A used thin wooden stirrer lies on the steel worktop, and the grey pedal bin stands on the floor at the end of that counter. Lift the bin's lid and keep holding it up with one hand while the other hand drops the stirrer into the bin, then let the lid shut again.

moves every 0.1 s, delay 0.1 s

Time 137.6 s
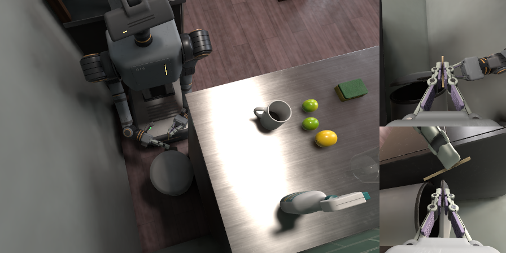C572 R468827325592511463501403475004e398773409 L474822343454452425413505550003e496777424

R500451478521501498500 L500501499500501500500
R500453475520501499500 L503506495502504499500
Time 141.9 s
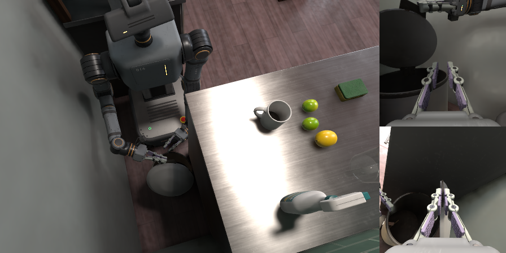C572 R468791301592529475500436423004e388778389 L470835326441466427422499563021e503780400

R499536537480500500500 L512480530492495501500
R499539535480501500500 L511477529492493502500
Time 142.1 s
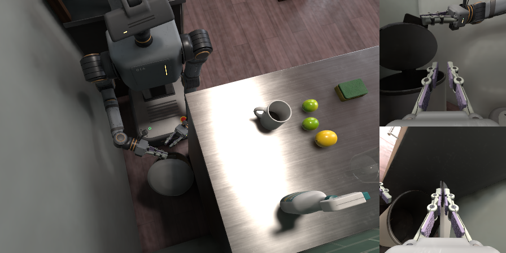C572 R468797308593525472500426433004e390776399 L472833332442463427421501562021e503780406

R499541532480501500500 L508475525492492503500
R499544530479501500500 L505475520493492503500
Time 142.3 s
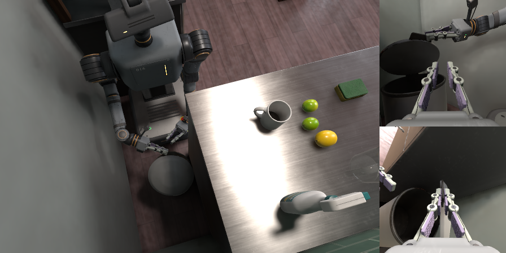C572 R468804314593521468500418443004e393774406 L474829337446459427419504558021e501780414

R499545526480500500500 L500478515494493503500
R500546523480500500500 L497484511496494503500
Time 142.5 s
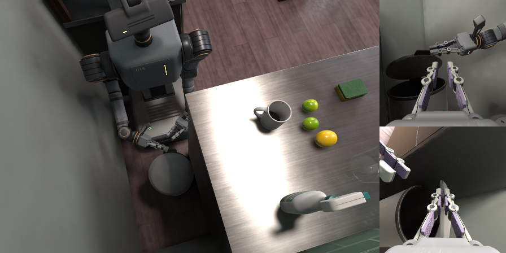C572 R468812319592516465499410456004e395772410 L475824340450455426416505554021e499779420

R500547520480500500500 L496491506
R501548517480500500500 L498496503499498501500
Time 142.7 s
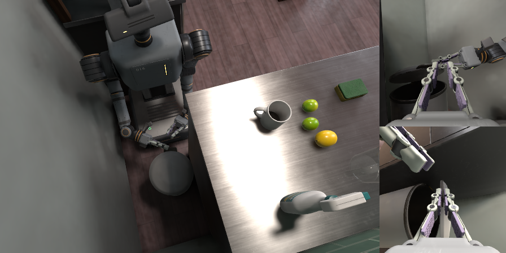C572 R468821323592511463499405468004e397772411 L474822342453453425414504551021e497777424

R501544512482500501500
R501538509485500501500
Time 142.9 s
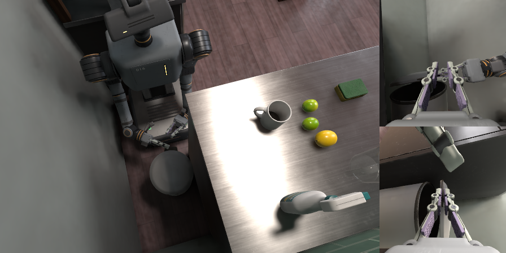C572 R468830326592506462498402481004e398773408 L474821343454453425413504550021e496777424

R501529505489500501500 L500499500
R501522503492499501500
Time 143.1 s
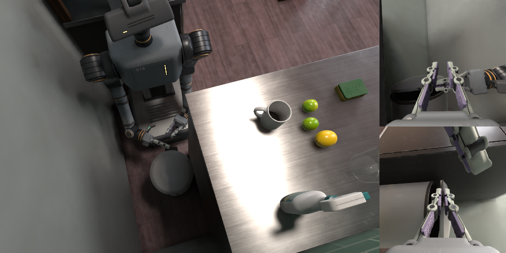C572 R468836327592502461498400491004e400776404 L474821343454453425413504550021e496777425

R501514502495499501500
R501509501496499501500
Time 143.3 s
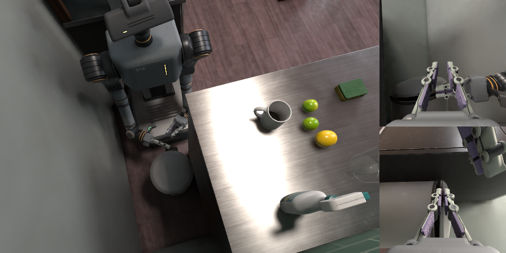C572 R468840328592501461499400496004e401777400 L474821343454453425413504550021e496777424

R501506501
R501504500498499500500
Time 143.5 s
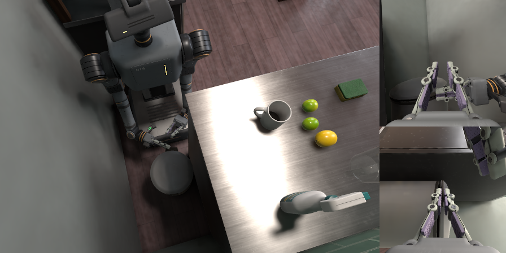C572 R468841328592500461499400497004e402778398 L474821343454453425413504550021e496777424

R503503494499500500500
R505502485499501500500
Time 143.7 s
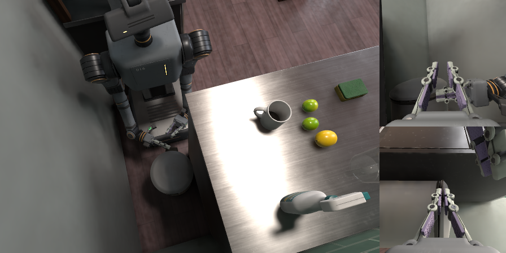C572 R468842328592500461499400499004e402778397 L474821343454453425413504550021e496777424

R509500471500503500500
R511499460500505500500
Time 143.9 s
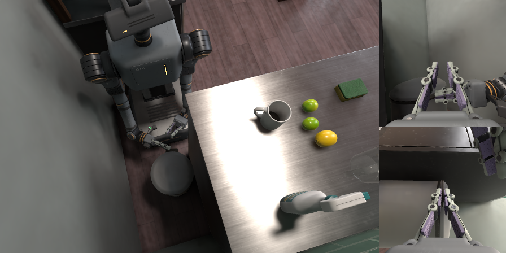C572 R469843325592499460499400500004e403779395 L474821343454452425413504550021e496777424

R513498455500507500500
R513498454500508500500
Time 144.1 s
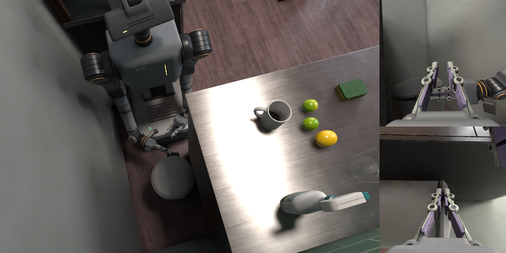C572 R471843318591499458499400500004e404780391 L474821343454453425413504550021e496777424

R513498454500509500500
R512498455500509500500
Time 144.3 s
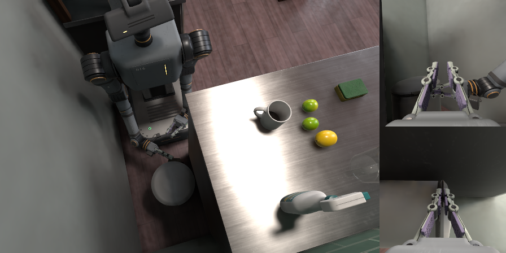C572 R474843311589499454499400500004e407780386 L474821343454453425413504550021e496777424

R512498455500509500500
R512498455500509500500
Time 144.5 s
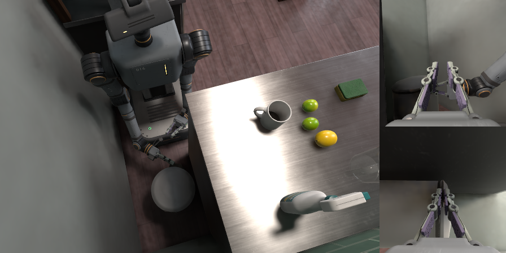C572 R475843305586499450499400500004e409781382 L474821343454453425413504550021e496777424

R512498457501509500500
R511498460501509500520
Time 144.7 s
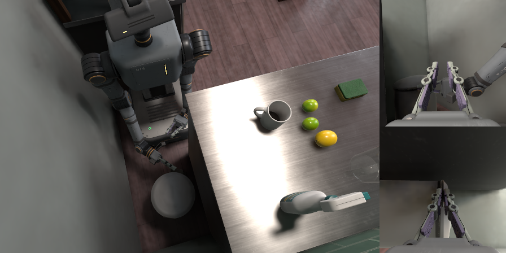C572 R477843297584499445499400500004e412781376 L474821343454453425413504550021e496777424

R509498467501508500500
R508498474500506500500
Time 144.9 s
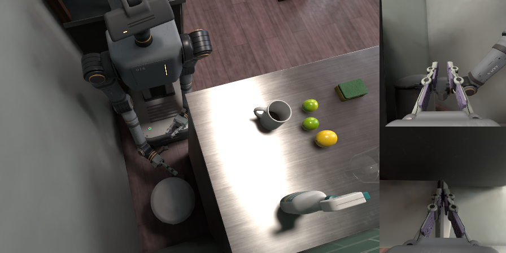C572 R480843288579499439499400500006e415780371 L474821343454453425413504550021e496777424

R505499485
R502499492500502500500
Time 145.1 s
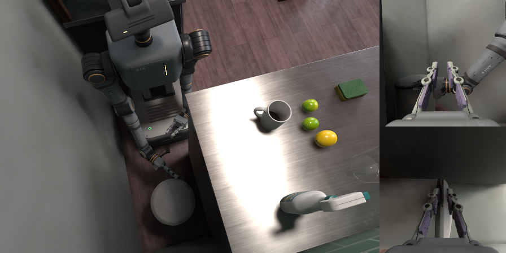C572 R481843285577499437499400500024e417779367 L474821343454453425413504550021e496777424

hold
R500498497
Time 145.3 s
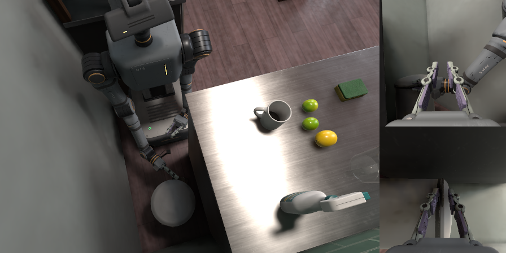C572 R481843284577499436499400500025e418779365 L474821343454453425413504550021e496777424

hold
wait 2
R496498506500500500540 L500500500500500500540
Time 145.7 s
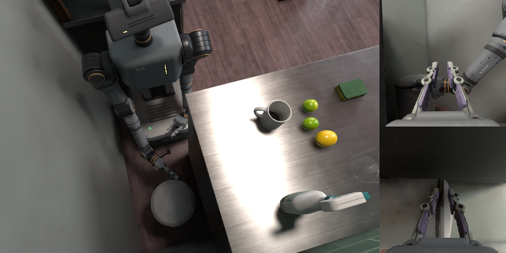C572 R481843283577500436499400499025e418779365 L474821343454453425413504550021e496777424

R491498515500500500540 L500499500500500500540
R481497523500500500540 L500499501500500500540
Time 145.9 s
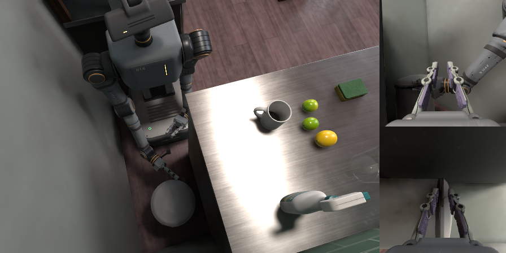C572 R481843283577500436499400499025e418779366 L474821343454453425413504550021e496777424

R473494525499500500540 L500499501500500500540
R466493524499500500540 L500500501500500500540
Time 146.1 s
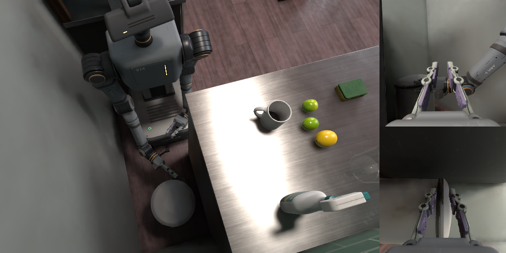C572 R478843287577500436499400499035e415780372 L474821343454453425413504550021e496777424

R464493523499500500540 L500499500499500500540
R466493521500500499540 L500499500499500500536
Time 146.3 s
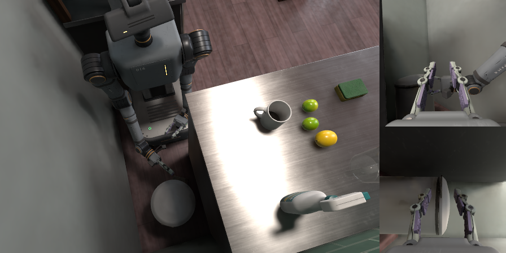C572 R473842292577500436500400499061e411781379 L474821343454453425413504550039e496777424

R470493518500500499531
R476494514
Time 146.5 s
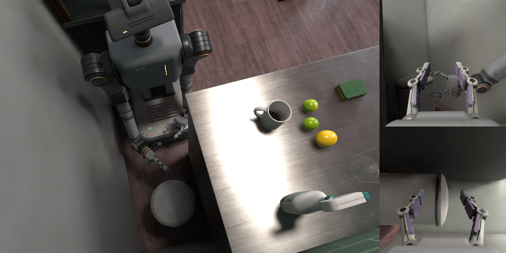C572 R466841296577501436500400499089e407781384 L474821343454452425413504550066e496777424

R482495510
R490497506
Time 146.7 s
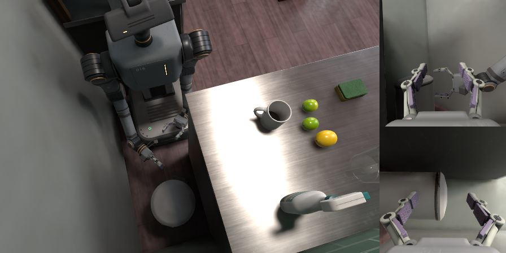C572 R461840298577500436500400499106e403780388 L474821343454452425413504550074e496777424

hold
hold
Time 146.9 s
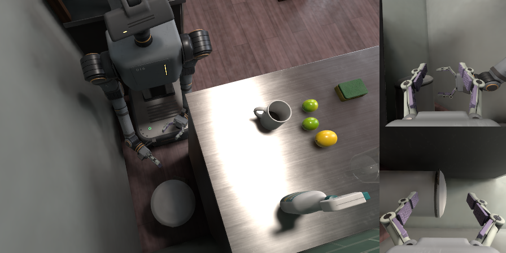C572 R459839300577500436499400499106e401780390 L474821343454452425413504550074e496777424

hold
hold
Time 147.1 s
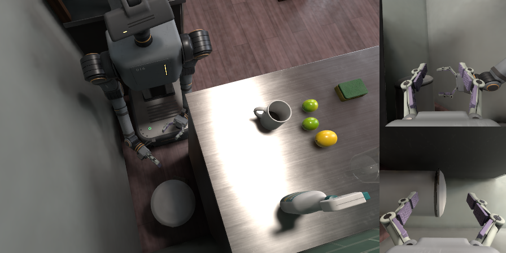C572 R459839300577500436499400499106e401780390 L474821343454452425413504550074e496777424

hold
hold
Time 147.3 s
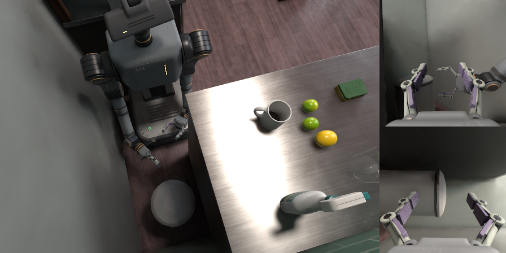C572 R459839300577500436499400499106e401780390 L474821343454452425413504550074e496777424

hold
hold
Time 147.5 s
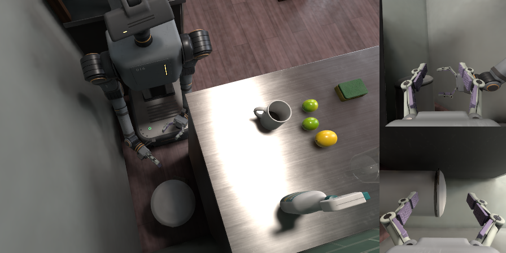C572 R459839300577500436499400499106e401780390 L474821343454452425413504550074e496777424

hold
hold
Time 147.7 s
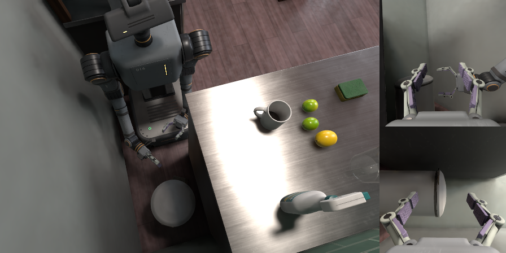C572 R459839300577500436499400499106e401780390 L474821343454452425413504550074e496777424

hold
hold
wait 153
done
